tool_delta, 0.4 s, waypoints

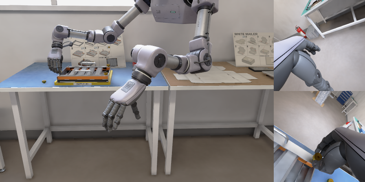R -474 360 1342, 0 100 0, 4 0 -100, 17, tips 16 29 124, 22 62 125, 5 62 125, -12 56 122, -30 57 109. L -44 340 652, 0 100 0, 84 0 54, 96, tips 15 12 123, 26 -105 124, 5 -106 125, -16 -106 122, -40 -102 103. Base. Camera 1225, 0 34 94, 100 -1 0

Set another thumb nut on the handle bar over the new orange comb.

R499501509500500524485t502516495i499490497m500494497r500500500l500500500 L500500500 B500500500
